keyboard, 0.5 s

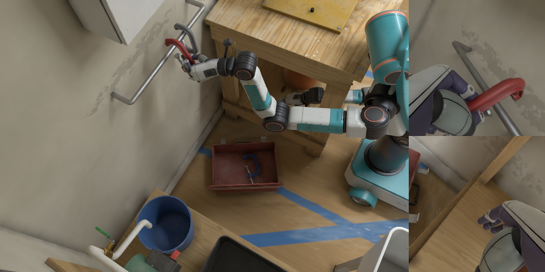R 253 1715 960, 0 100 0, -85 0 52, 93, tips 15 -10 122, 21 103 119, 4 105 123, -13 105 119, -28 101 98. L -188 986 780, -62 23 75, 76 -5 64, 0, tips 16 -46 119, 24 -53 121, 5 -43 118, -8 -29 65, -17 -30 57. Camera 2009, -11 89 43, 99 12 0

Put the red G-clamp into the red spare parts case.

L> d14 r13 s8 k1 l2 index 0 1 -1
